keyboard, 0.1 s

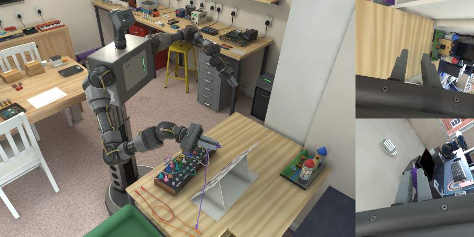R 126 716 748, 87 -7 -50, -44 39 -81, 10. L 375 989 1627, 63 71 -33, 42 -66 -61, 24. Base. Camera 2115, -1 62 79, 100 2 0

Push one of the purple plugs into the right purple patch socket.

R> x10
